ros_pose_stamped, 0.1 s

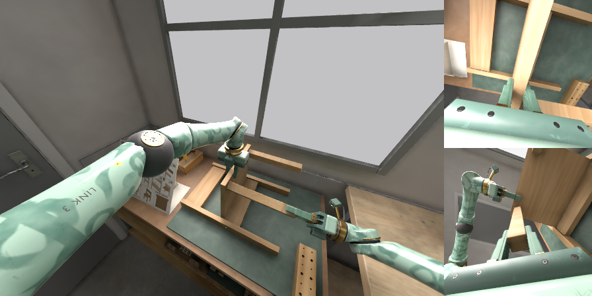R 417 -207 262, 41 91 1, 46 -20 -87, 32. L 561 -11 275, -1 1 -100, -41 -91 0, 20. Base. Head 3 36. Camera 121 5 733, 80 5 -59, 6 -100 0
right_pose: {position: {x: 0.4167, y: -0.2069, z: 0.2618}, orientation: {x: -0.704, y: -0.035, z: -0.324, w: 0.632}}
right_gripper: {position: 0.0316}
left_pose: {position: {x: 0.5612, y: -0.0113, z: 0.2747}, orientation: {x: -0.978, y: 0.209, z: 0.003, w: 0.002}}
left_gripper: {position: 0.0199}
base: {forward: 0.0000, left: 0.0000, turn_left: 0.000}
head: {pan: 0.059, tilt: 0.635}

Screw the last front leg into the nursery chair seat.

right_pose: {position: {x: 0.4143, y: -0.2064, z: 0.2583}, orientation: {x: -0.693, y: -0.136, z: -0.404, w: 0.582}}
right_gripper: {position: 0.0596}
left_pose: {position: {x: 0.5609, y: -0.0118, z: 0.2744}, orientation: {x: -0.978, y: 0.211, z: 0.003, w: 0.000}}
left_gripper: {position: 0.0000}
